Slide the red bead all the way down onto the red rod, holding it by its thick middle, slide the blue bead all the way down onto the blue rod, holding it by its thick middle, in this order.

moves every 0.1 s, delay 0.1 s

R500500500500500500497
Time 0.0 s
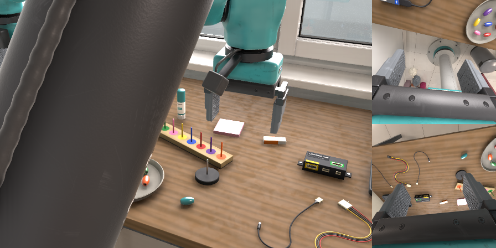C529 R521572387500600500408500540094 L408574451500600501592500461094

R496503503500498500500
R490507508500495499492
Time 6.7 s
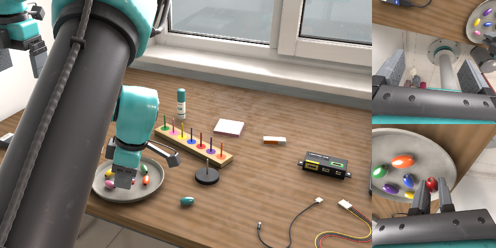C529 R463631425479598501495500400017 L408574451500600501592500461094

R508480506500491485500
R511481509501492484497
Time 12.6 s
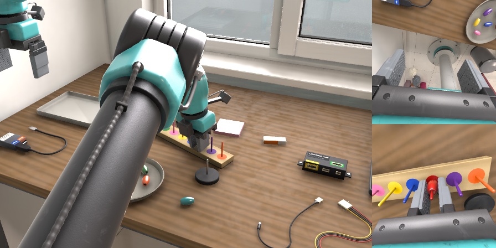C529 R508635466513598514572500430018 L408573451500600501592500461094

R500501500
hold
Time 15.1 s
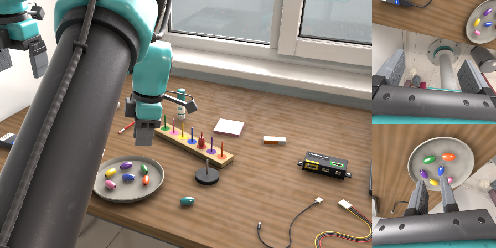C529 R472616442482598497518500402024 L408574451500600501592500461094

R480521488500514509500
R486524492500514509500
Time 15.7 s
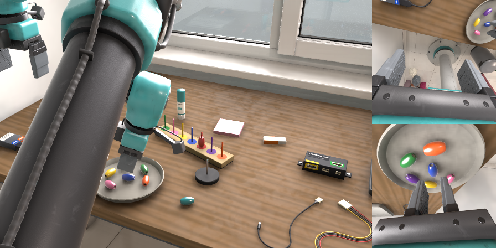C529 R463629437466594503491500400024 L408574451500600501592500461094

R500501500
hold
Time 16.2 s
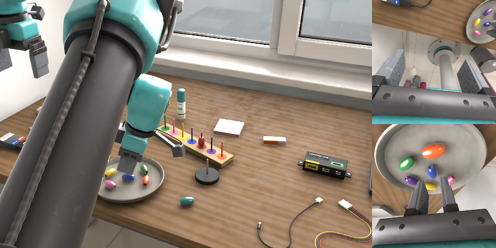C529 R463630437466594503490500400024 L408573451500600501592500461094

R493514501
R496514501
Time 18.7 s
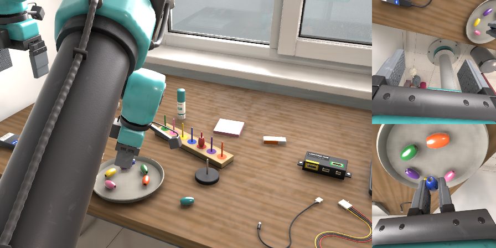C529 R463623439471596500501501400017 L408573451500600501592500461094

R522475518500487488500
R524479521501488486500
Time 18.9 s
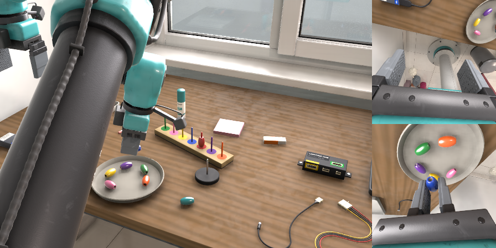C529 R466618442477597498509500400017 L408573451500600501592500461094

R526485522502490485500
R526488522503492484500
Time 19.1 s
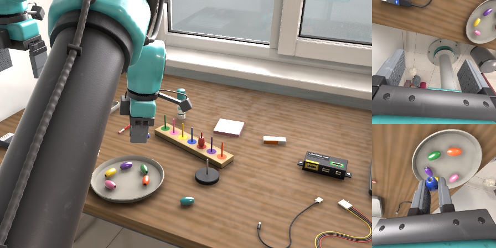C529 R472614446487599498518500402017 L408574451500600501592500461094

R525492521504493483500
R523494521504494483500
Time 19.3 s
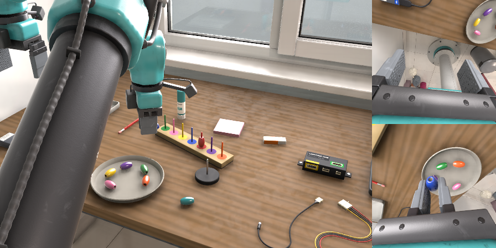C529 R478612451499600500523500403017 L408574451500600501592500461094

R522497520504495483500
R522499520505495483500
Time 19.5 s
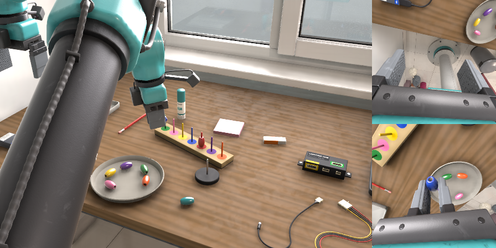C529 R483611456511599503528500404017 L408574451500600501592500461094

R521501518506496483500
R519502516506497483500
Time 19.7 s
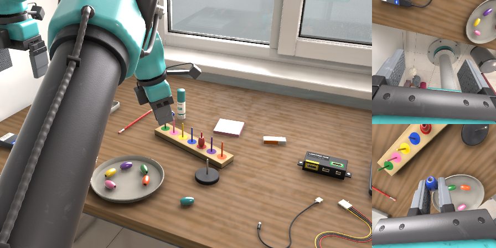C529 R488610461527596509532500405017 L408574451500600501592500461094

R517503515506497483500
R516505514506497483500
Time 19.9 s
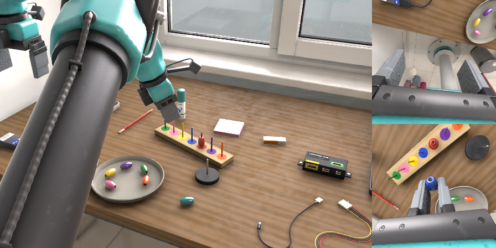C529 R491610464536593512533499406017 L408574451500600501592500461094

R515505513507497483500
R513506511507497483500
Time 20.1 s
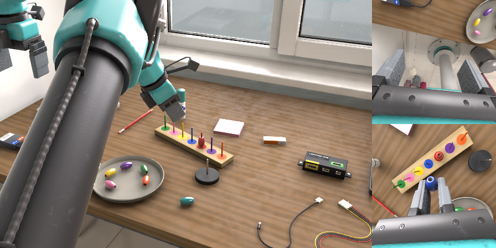C529 R495611467547587517535499406017 L408574451500600501592500461094

R512507510507498483500
R511507509507498483500
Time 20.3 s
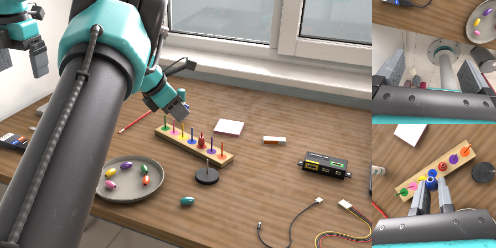C529 R498613470559577524537500407017 L408574451500600501592500461094

R510507508507498483500
R508508507507499484500
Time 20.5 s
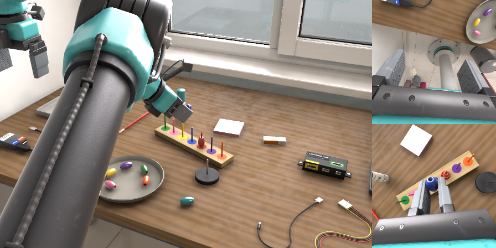C529 R500614471568567528539500408017 L408574451500600501592500461094

R507508506507499484500
R506508504507499483500
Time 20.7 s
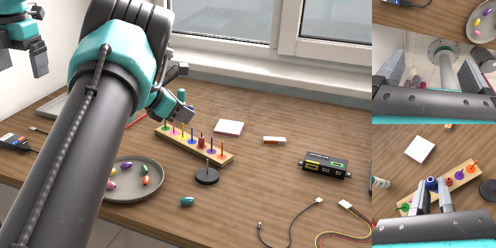C529 R502616473576557532539500408017 L408574451500600501592500461094

R504508503507499484500
R503508502506499486500
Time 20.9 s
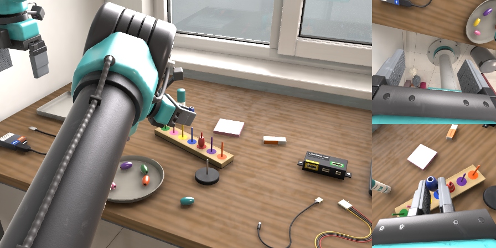C529 R503617473580548535540500408017 L408574451500600501592500461094

R502506501505499489500
R501504501504500493500
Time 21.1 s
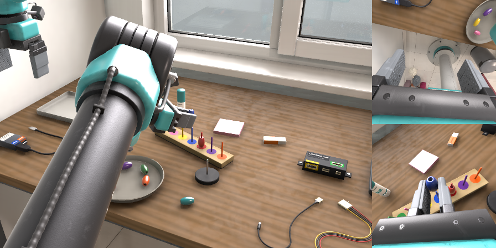C529 R503619474584539537540500408017 L408574451500600501592500461094

R500502501502500496500
hold
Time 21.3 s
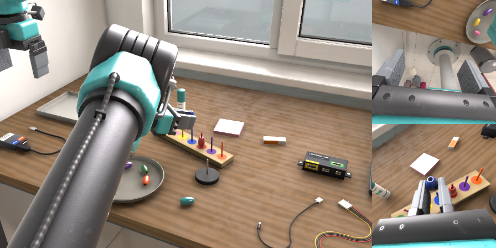C529 R503619474586534538540501408017 L408574451500600501592500461094

hold
hold
R501504499499500500496
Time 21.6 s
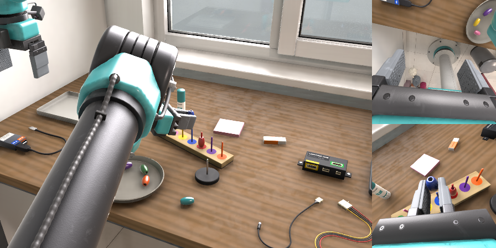C529 R503619474586533538540501409017 L408574451500600501592500461094

R503508499499500500509
R503509500
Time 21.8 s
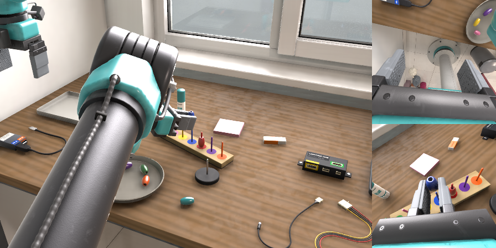C529 R504621474586534538540500408017 L408574451500600501592500461094

R501508500
R500507500
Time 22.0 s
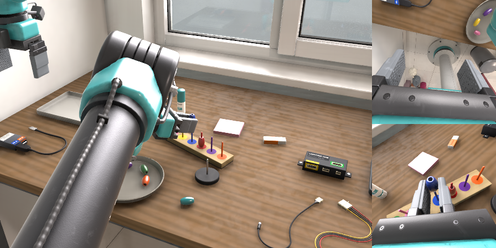C529 R504622474586534538540500408017 L408574451500600501592500461094

R500506500
R500506500
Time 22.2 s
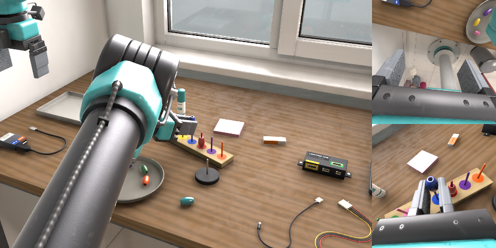C529 R504624474586534538540500408017 L408574451500600501592500461094

R500506500
R500507500
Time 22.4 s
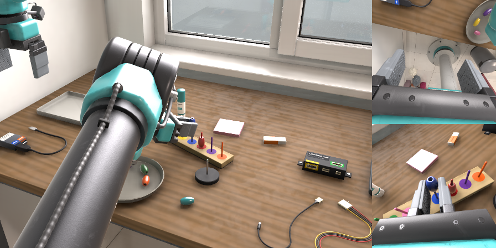C529 R504625474586534538540500408017 L408574451500600501592500461094

R500508500499500502500
R499506500497500505500
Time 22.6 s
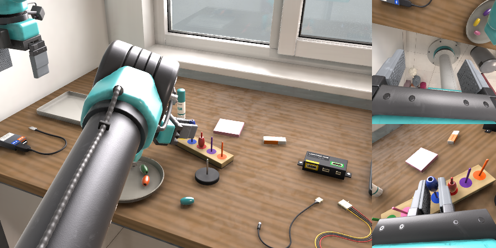C529 R504627474586534538540500408017 L408574451500600501592500461094

R499504500496500509500
R499504499495500513500
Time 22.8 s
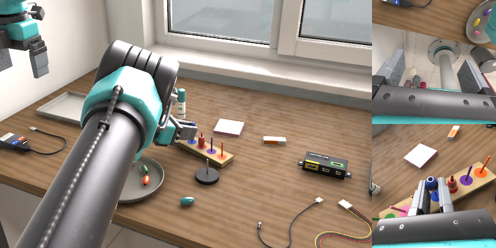C529 R504628474584539537540499408017 L408574451500600501592500461094

R499504499493500515500
R498504499493500517500
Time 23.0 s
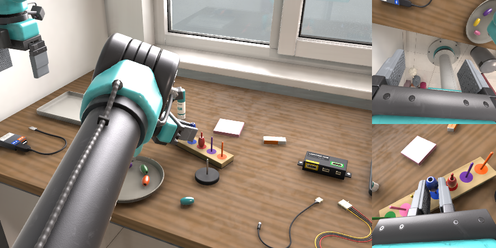C529 R504629474580549535541500409018 L408574451500600501592500461094

R498504499493500517500
R499505499493500517500
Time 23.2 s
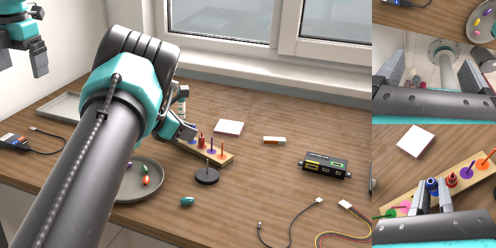C529 R503630473571563531541500409018 L408574451500600501592500461094

R499504499493500517500
R499504499492500517500
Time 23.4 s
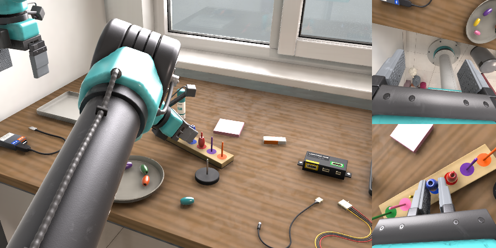C529 R503631473564571529541500409018 L408574451500600501592500461094

R498504499492501517500
R498505499493501517500
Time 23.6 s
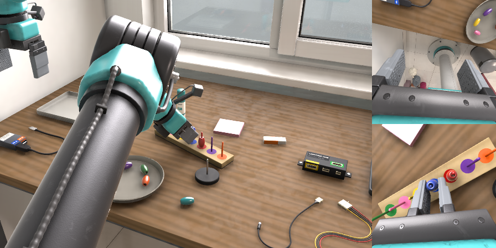C529 R503632473555580524541499409017 L408574451500600501592500461094

R499504499493500516500
R499504499493500516500
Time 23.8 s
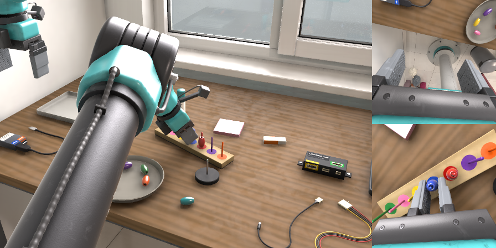C529 R502633473544588519540500409018 L408574451500600501592500461094

R499504499493500517500
R499504499493500516500
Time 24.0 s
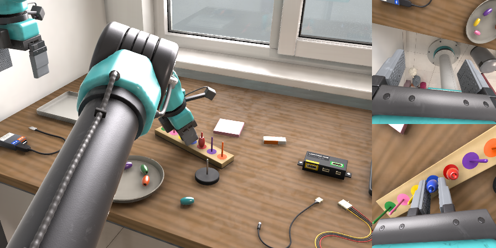C529 R502634473530594513541500409018 L408574451500600501592500461094

R499504499493500514500
R499504499495500511500
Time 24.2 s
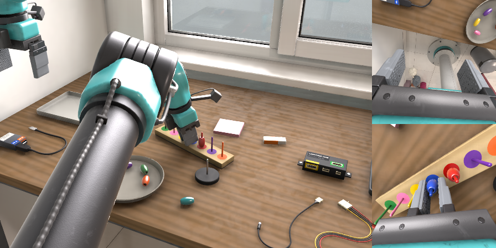C529 R502634473522597510541500409018 L408574451500600501592500461094

R499502500497500508500
R500501500498500504500
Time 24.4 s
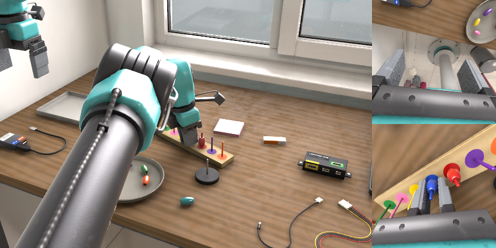C529 R502635473515599507541500409018 L408573451500600501592500461094

hold
hold
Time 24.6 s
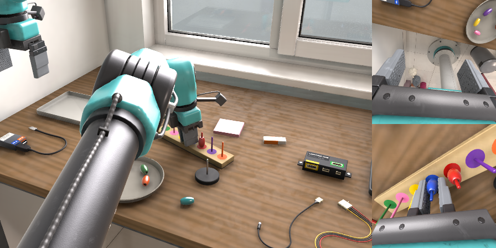C529 R502635473512599505541500409018 L408574451500600501592500461094

R500501500500500500510
R500501500500500500507
hold
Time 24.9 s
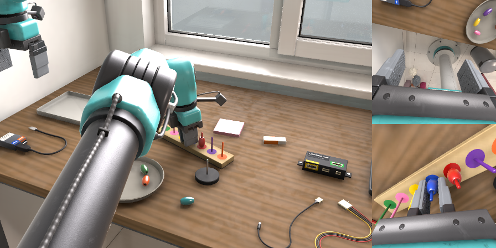C529 R502635473512599505541500409018 L408574451500600501592500461094

hold
R499499500
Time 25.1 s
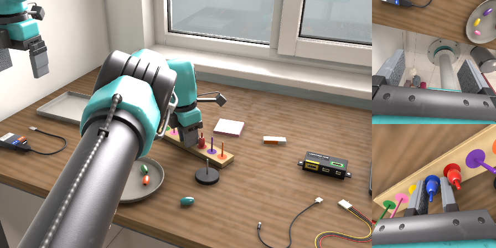C529 R502635473512599505541500409024 L408574451500600501592500461094

R497493499
R494486497
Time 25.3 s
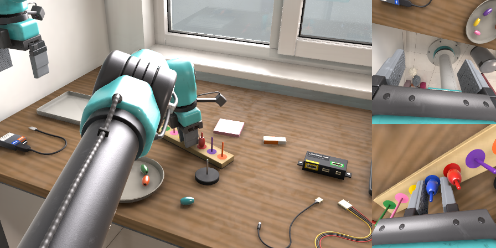C529 R501635473512599505541500409024 L408574451500600501592500461094

R491479496
R488474494500501500505
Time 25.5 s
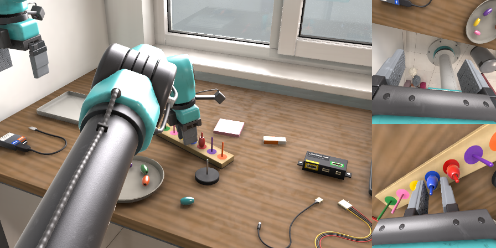C529 R500631472513599505541500409024 L408574451500600501592500461094

R485467492500504501500
R484461488500507501513
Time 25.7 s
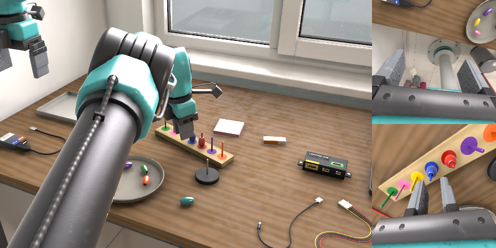C529 R497625470513599505540500408030 L408574451500600501592500461094

R487461481499510502500
R490461474499511502517
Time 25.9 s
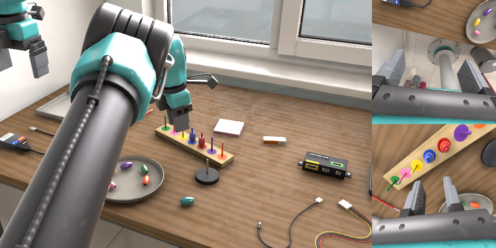C529 R494619468512599505536500407038 L408574451500600501592500461094

R494466469499511502500
R498471468499510502510
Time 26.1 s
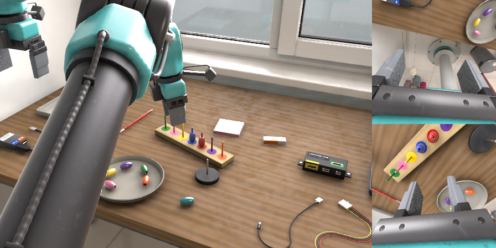C529 R492610463511599503528500404050 L408574451500600501592500461094

R500480475499507501500
R500487483500504501500
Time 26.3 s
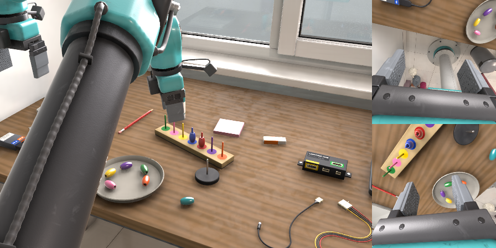C529 R492604456510599502520500402060 L408574451500600501592500461094

R500495491
hold
